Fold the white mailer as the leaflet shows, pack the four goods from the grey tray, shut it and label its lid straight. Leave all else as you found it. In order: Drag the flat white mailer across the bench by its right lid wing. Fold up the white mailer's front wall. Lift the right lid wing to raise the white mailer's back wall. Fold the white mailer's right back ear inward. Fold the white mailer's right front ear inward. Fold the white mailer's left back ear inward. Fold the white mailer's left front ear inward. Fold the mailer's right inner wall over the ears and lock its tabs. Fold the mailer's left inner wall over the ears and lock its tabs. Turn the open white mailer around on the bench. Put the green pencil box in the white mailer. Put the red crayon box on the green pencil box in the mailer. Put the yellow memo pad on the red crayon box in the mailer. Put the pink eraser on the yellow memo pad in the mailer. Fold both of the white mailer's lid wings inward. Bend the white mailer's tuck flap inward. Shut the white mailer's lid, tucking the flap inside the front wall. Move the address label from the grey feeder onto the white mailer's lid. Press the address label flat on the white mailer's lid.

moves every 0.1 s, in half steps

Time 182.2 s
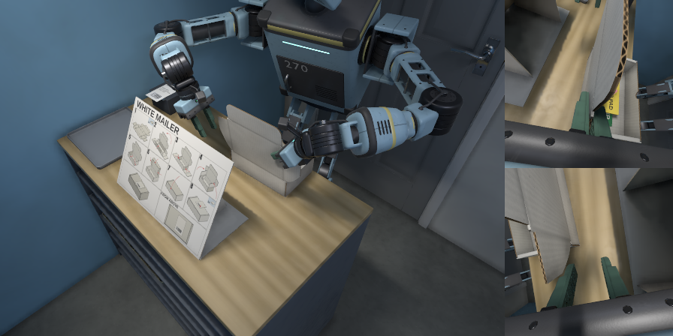C545 R464672461533593484433511426036e428633544 L515672431451569553565490575002e615632427

R534502514493500493500
R540498531486502483514
R547496523478504476500
R555496506477502472503
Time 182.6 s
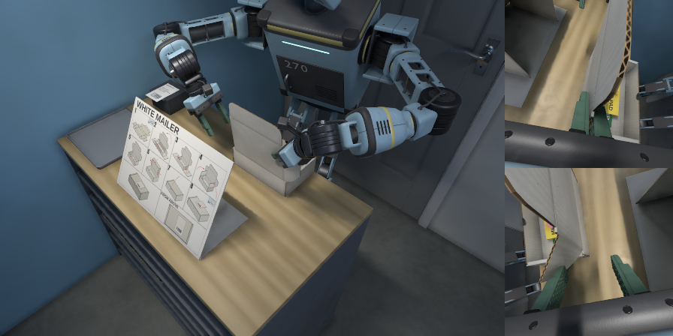C545 R473672465543586472433510426065e425637551 L515672432452569554567489573003e614632427

R559496485477502472500e496528521
R556498468477502472495e501526504
R548498460478502473500e506532494
R535500459481504476480
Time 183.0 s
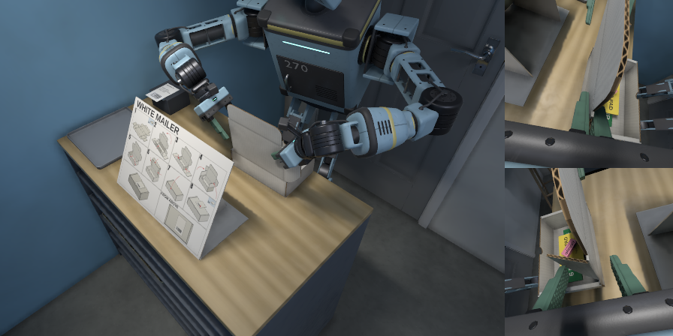C545 R484672459558570458434510426054e426644553 L515672431451569553565490575002e615632427

R521500462484504482500
R511502469487502485482
R507502484
R504500496497502497484
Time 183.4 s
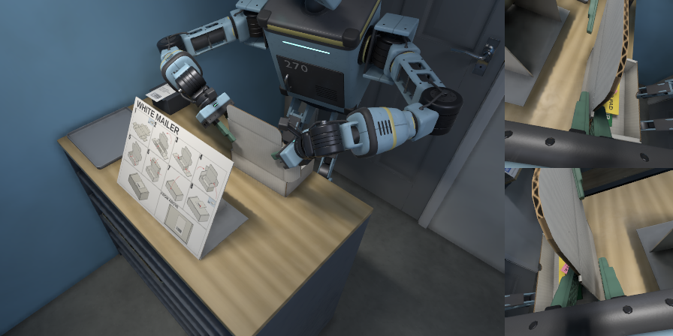C545 R486672454563561453434511426023e427649551 L515672431450569553565490575002e615632427

R503500503
R501500504500500500484
R501500504
R504500504
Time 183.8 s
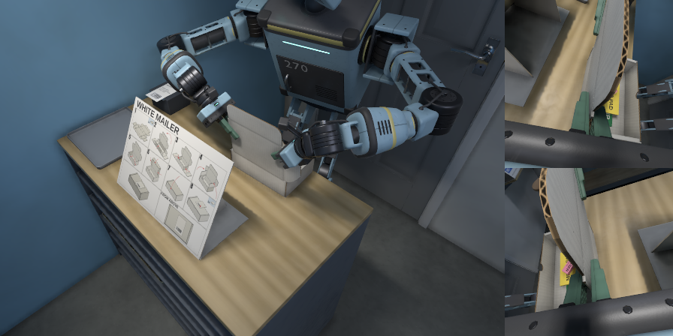C545 R487672454563561452434510426008e427649552 L515672431451569553566490575002e615632427

hold
R503500503
hold
hold
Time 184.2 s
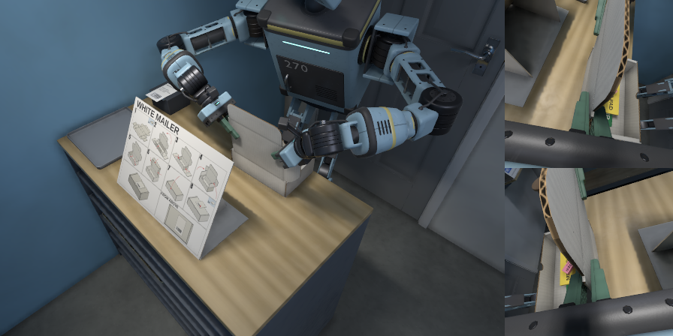C545 R487672455563561452434510426008e427649552 L515672431451569553566490574002e615632427

L499504499500498500519
L499502499500498500540
L499498499500498500533
L503490497
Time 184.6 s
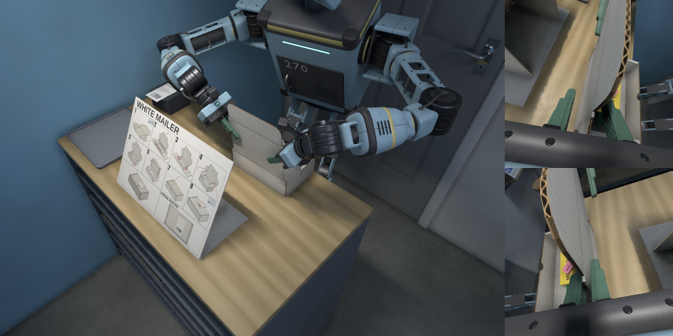C545 R487672455563561452434511426008e427649552 L515671431451569553565490575043e615632427

L517472483500500500500
L533454466
R500502500 L540448456
R500504500 L538456453497502497496
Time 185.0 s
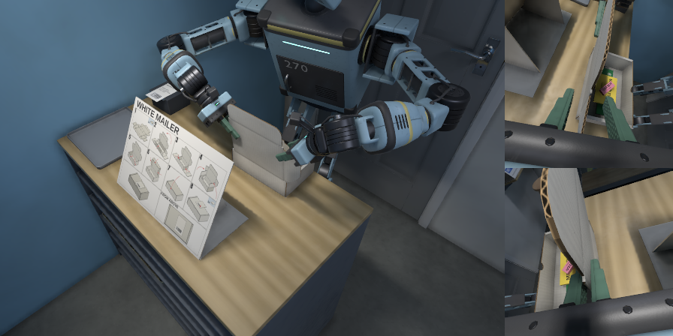C545 R488672455563561452434511426008e427649552 L522662423451569552565490575042e618629428

R500506500 L533482443493502490500
R500508500 L529512430489502486494
L524538420484502482500e460486498
L519548423480502478500
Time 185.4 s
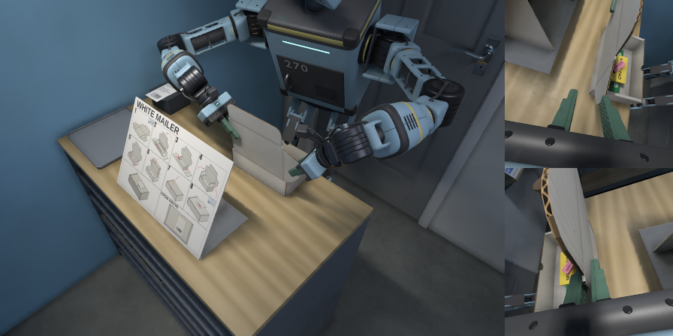C545 R487672455563561452434510426008e427649552 L528664410458577548565489575033e614626428

L502542458478504476500
L486532500478504476496
L478524520477502475500
L479522521478502476506
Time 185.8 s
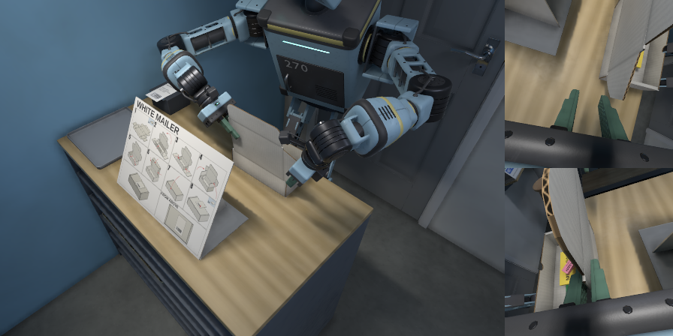C545 R487672455564561452434510426008e427649552 L526672407477592533565489575030e606622428

L483518523489502486500
L490510527497500497516
L509504534506498508500
L523498542514498517515
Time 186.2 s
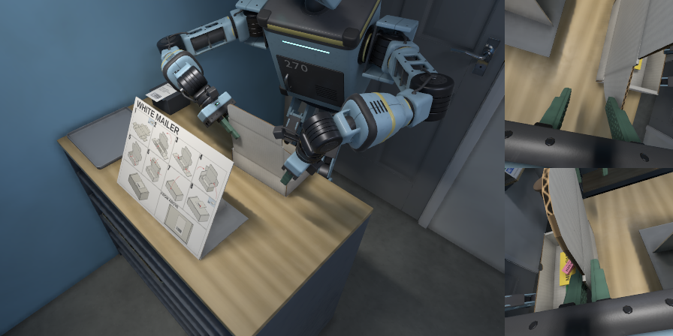C545 R488672455564560452434510425008e427649552 L525674412478592531565490575051e607621428

R500508500501502501500 L516498552522498524500
L497498558524498527503
L475498557526498528500
L460498550526498528494
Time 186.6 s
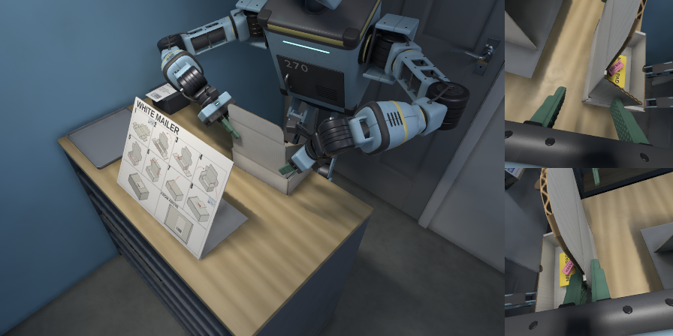C545 R488672455564561453435511425008e427650552 L525673424461580545565490575065e618628428

L454500539523496525500e499530499
L454500527520496522485e490526499
L459500516516496518500
L469502506513496515483
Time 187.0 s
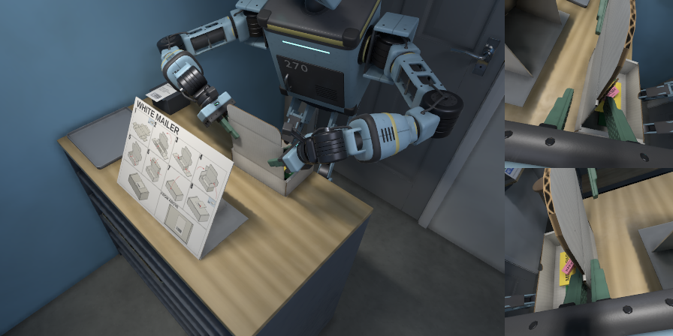C545 R487672455564560452434510426008e427650553 L515673430447564555565490575038e617634427

L483502503509498508500
L496500504503500503483
L501500504
L503500503500498500484
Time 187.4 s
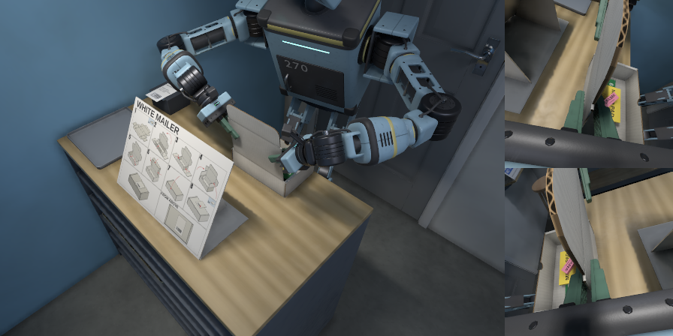C545 R487672455563560451433510426008e427649553 L514673431445561557566489575010e616636427

L506500503
L503500503
L500500500499498501500
hold
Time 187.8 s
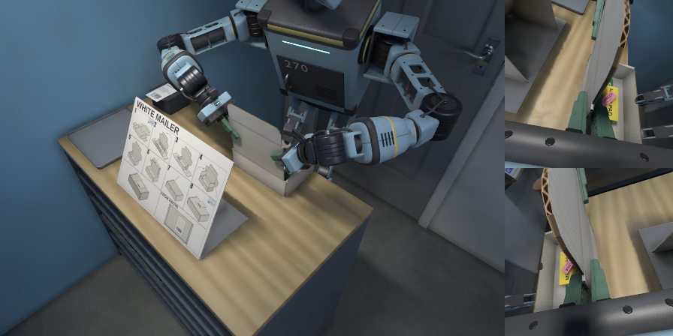C545 R487672455563561452434510426008e427649553 L515673432446561558567489574007e617636427

hold
R506506503501502501514
R510504510501502501535
R513502513
R510498513500500500537
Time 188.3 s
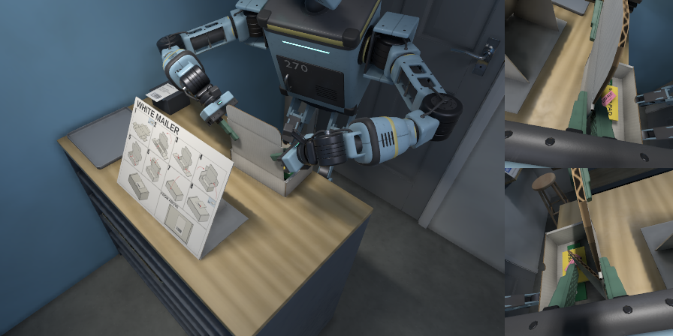C545 R489673457563561452433510426040e426649554 L515673432445561557566489574007e617636427

R509496511
R510496513501500499530
R511496511
R507492513
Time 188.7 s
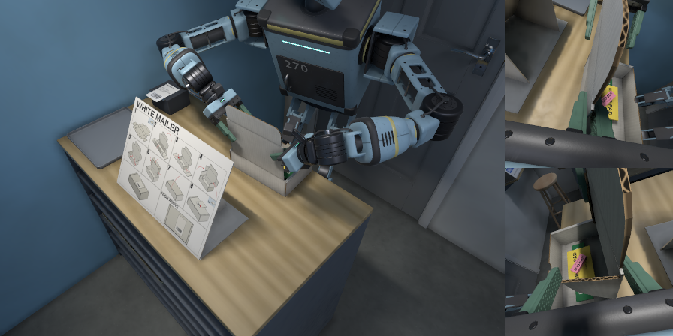C545 R491672459563561452433511426084e426649555 L515673432445561557566489575007e617636428

R485478521
R462462530
R454456536e485472544
R455458532503498503493
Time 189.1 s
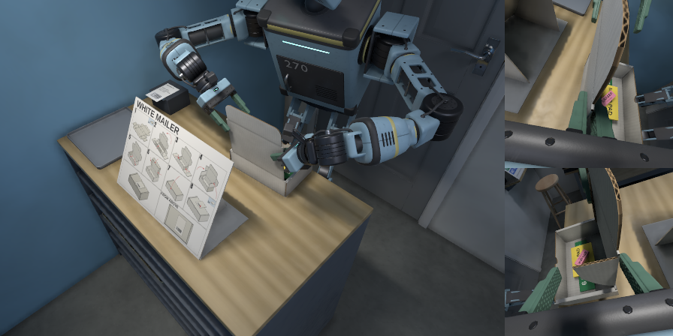C545 R485664465563561452433510426084e423645562 L515673432445561557566489575007e617636427

R461464512507498510500
R467472491514498517490
R473474482519498521500
R473474482519498521493
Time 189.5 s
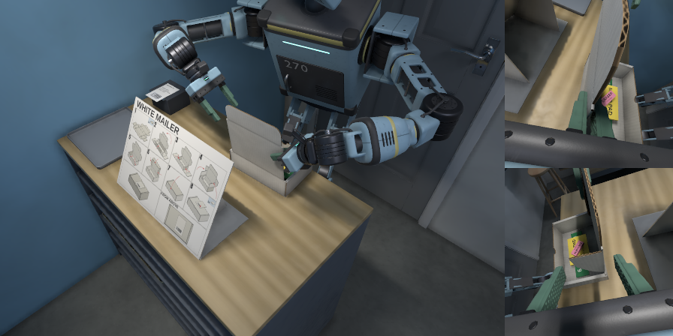C545 R478657465557571459433510426071e423638558 L515673432445561557566489575007e617636427

R471474483519496521500
R471476481519496521493
R471478469517498522500
R470482459517498522493
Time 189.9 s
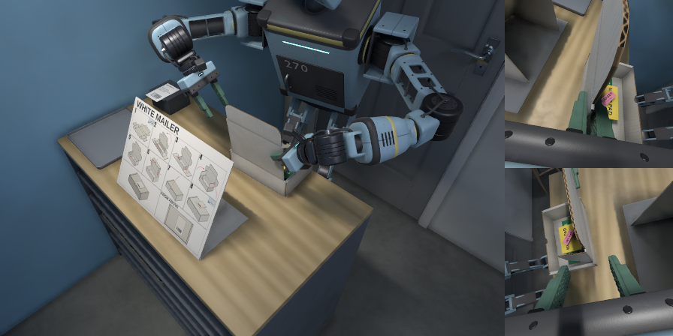C545 R472652461546584471434511426057e427629547 L515673432445561557566489575007e617636427

R468486455519498521500
R474486455519498521500
R505490455514498520500e547458431
R536496451512498517500
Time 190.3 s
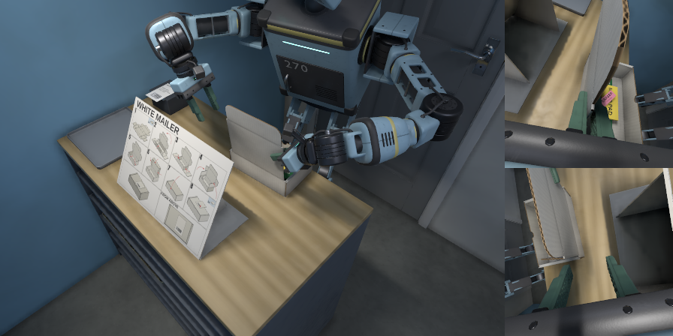C545 R467649452535592483434511426050e436621531 L515673432445561557566489575007e617636427

R552498450510500515500
R552498453510500513516
R539500468506498508500
R530502487
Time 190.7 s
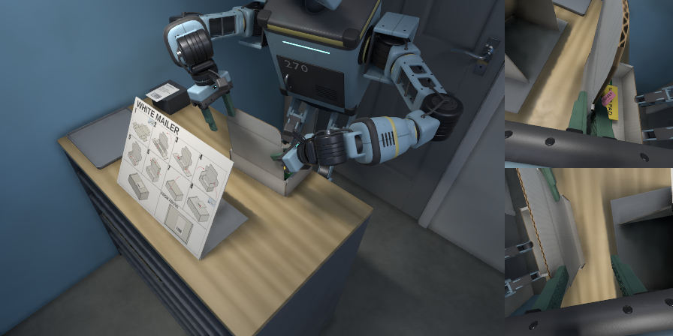C545 R479649441525596492434511426066e448617518 L515673432445561557566489575007e617636427

R531500517
R539502541e476496524
R540514545
R537526539501500499500
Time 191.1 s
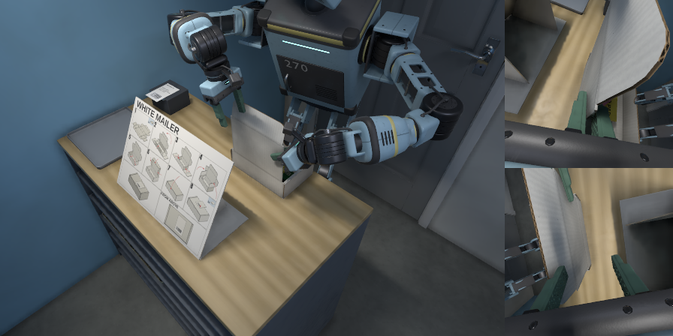C545 R486649447524597491434509426065e445616521 L515673433446562557567491574009e617636428

R523526522
hold
R503512503
hold
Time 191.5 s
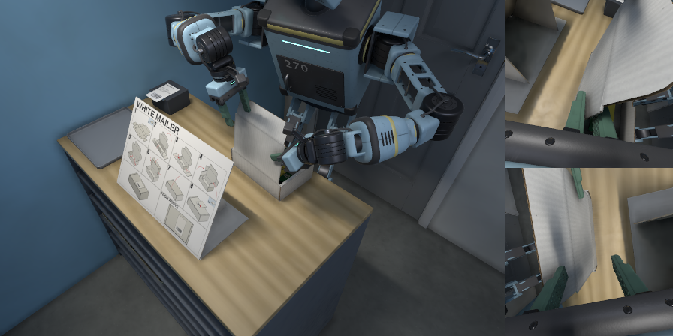C545 R489651450525596491433511426065e444618522 L515673433446562557567491574011e617636428

R501514504
R506532508
R511550514
R510554513
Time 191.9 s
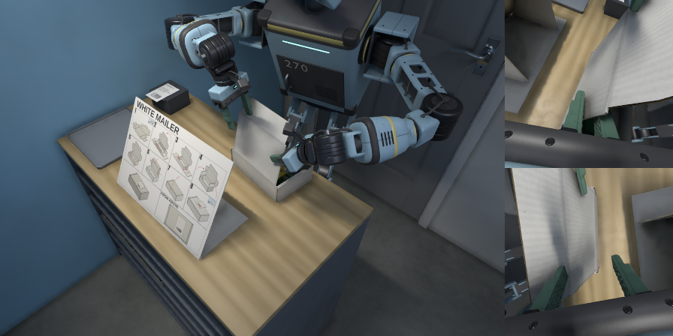C545 R490656452526596491433511426065e443620523 L515674433446562557567491574015e617636428

R506546508
R503534506
R503520503501498504507
R504494496504498510500
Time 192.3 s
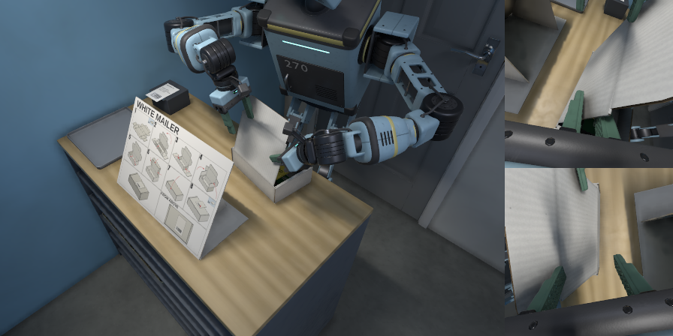C545 R490659452525596492433511426071e442622523 L515674433446562557567491574016e617636428

R511472489510498515517
R534474480507498521500
R558492478505498524520e563462453
R569506475503498525500
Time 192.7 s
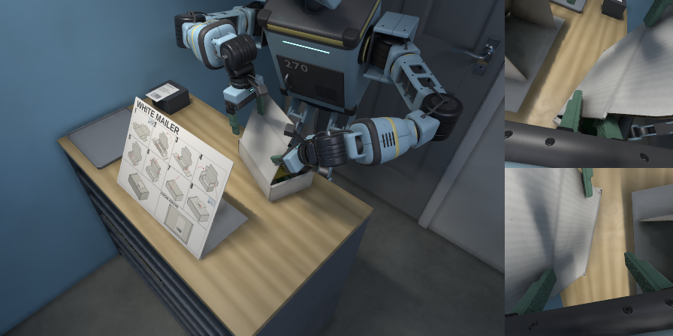C545 R496655449511599498434506425100e452615515 L516674432447561558568490573021e617636428

R566514475503500523500
R548536482500504514500
R528552494 L486490506506490500496
R523548508 L486484514
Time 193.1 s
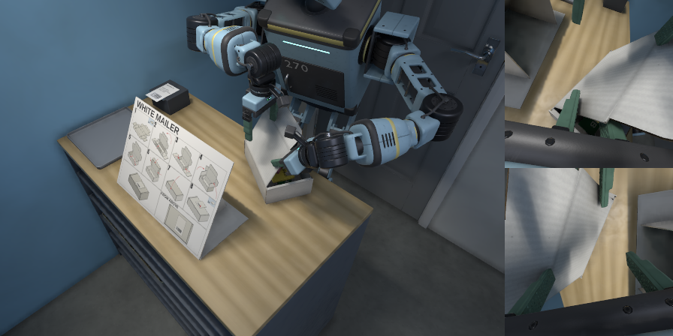C545 R505660447500600503435502424104e462614508 L517676431448565556569493572027e617637428

R527534515494506500500 L492476520510488501515
R524524510 L497472520
R510514501 L506486517511492500521
L506488517
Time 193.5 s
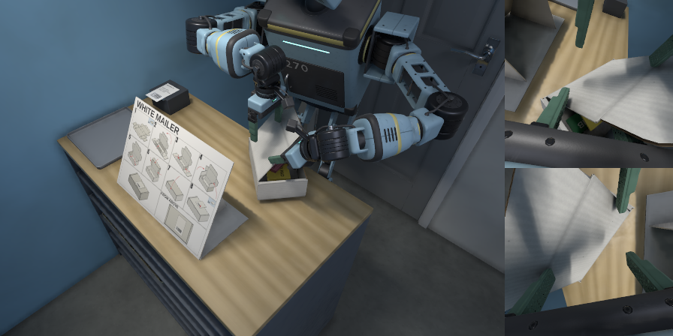C545 R508662449501600502435502424104e461616509 L517673434446563556567492574056e620636428

L509496514507496498528
L510498513
L513494507503498500500
L528474483
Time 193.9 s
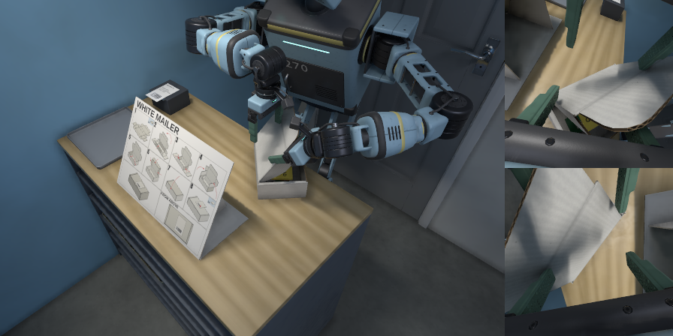C545 R508663449501600500434501425104e461616509 L520671436445561557566489575084e623636428

L545456460500500500503
L557466458494500497500
L563492472487500493508e544478509
L571534496477502486500e555482515
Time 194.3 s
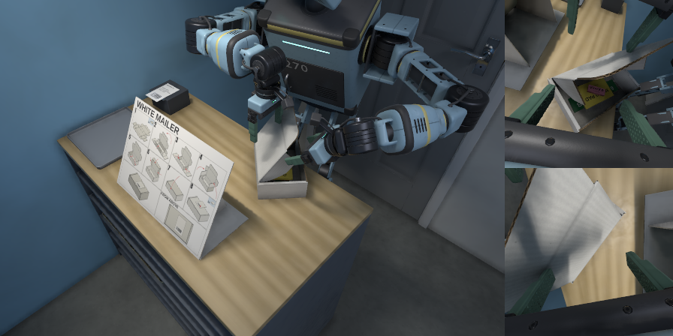C545 R508663449501600500433501425104e461616509 L533667429447567552565493575095e632632430

L571570513469502481505e558492518
Re501492501 L554584525471502483500e544502515
L529584528479502488500
L496580533487500493500
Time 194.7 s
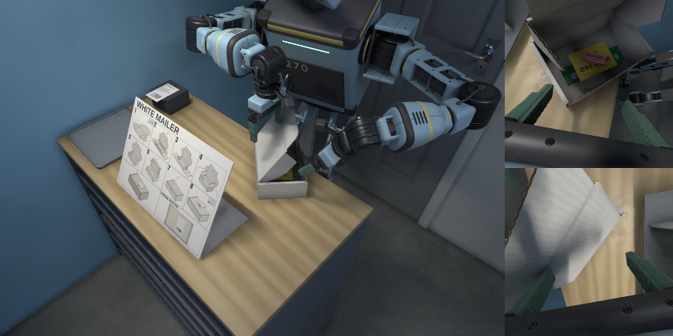C545 R508663449500600500433500425104e461615509 L543685435456581539566500575100e641632433

L472572534
L475544523499500499500
hold
hold
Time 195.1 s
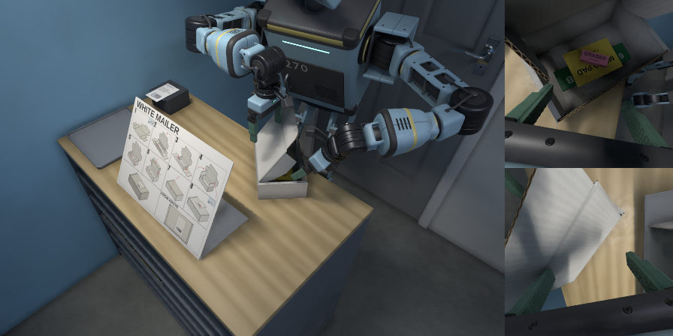C545 R508663449501600500433501425104e461615509 L539693439457582538566500575100e638635432

hold
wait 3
L499498499
hold
hold
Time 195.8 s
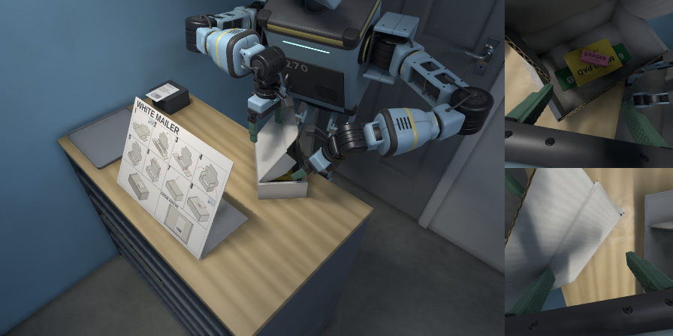C545 R508663449501600500433501425104e461615509 L539692439457582537566500575100e638635432

hold
R469478498499500501489 L522484488
R442454499499500501470 L541466478500502500496
R444436506 L528458471503504500500
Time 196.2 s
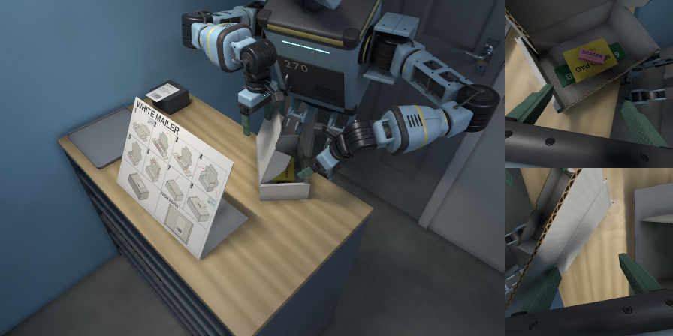C545 R502658449500600500433500426085e458613511 L543688436457582538566500575100e641634433

R462428516500502500468 L501462467504506499490
R478426523501504501500 L473466462506508500500e455486484
R492430528501510501487 L456468460507510498493
R503448534500528500500e492464523 L449468458507512498500
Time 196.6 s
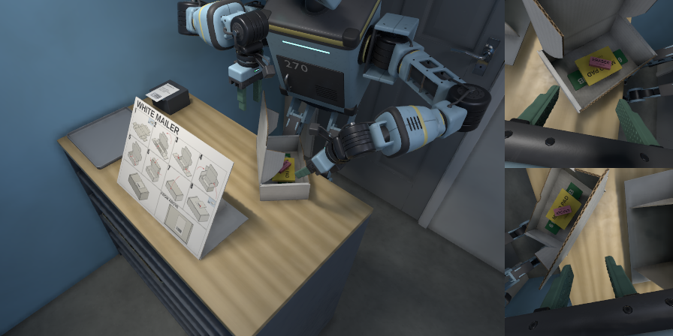C545 R497642454500600500430500428048e456606516 L539681428460580544570497571083e633631430

R515472537500544500500e492472520 L446466458507512498494
R525490541499558501500e490480519 L446466458507512498500
R530498541499566501495e493482516 L446466458507512498493
R532502542500570500500e496478516 L449468458507512498500
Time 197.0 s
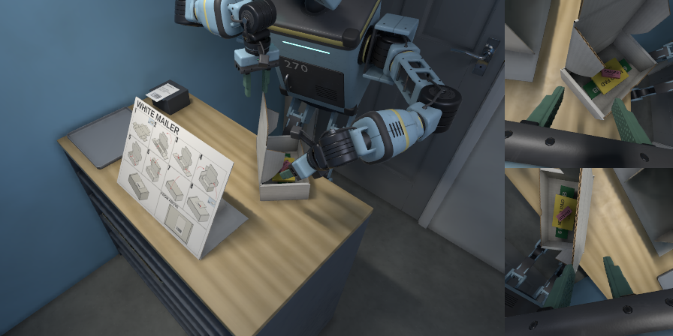C545 R502638464499600500405499468043e454601520 L526672418466578553578491562070e614630427

R530504541500570500497 L451470461506510500500
R529502542499572499500 L469480478504506501500
R530504541499572499500 L490494493
R533502541500570500500e504472515
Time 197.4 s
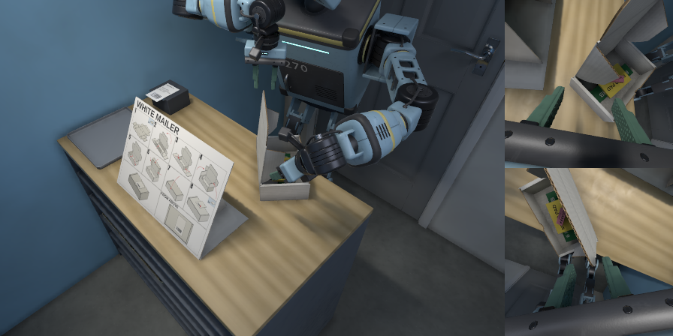C545 R509639473500600500402500522040e453596523 L520669414468576557580490559070e600629428

R533504541500568500497e507470515 L501502499
R532506536500570500500e509470514
R532510534499572499500
R533512529499570499500
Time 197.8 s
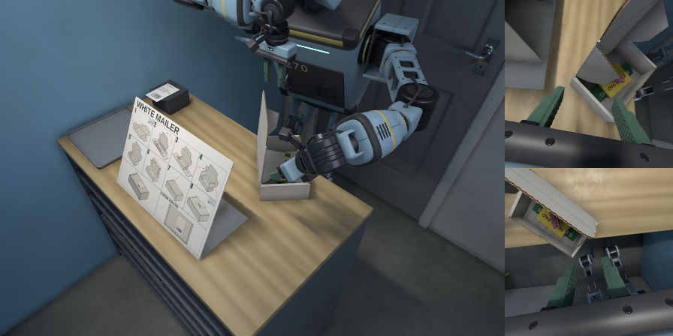C545 R516640480500600500423500564037e455589526 L520669413468576557580490559070e600629428

R536516526500570500500
R537516525500570500500
R537516525499570501500e520488494
R536516524499570501500e518490493
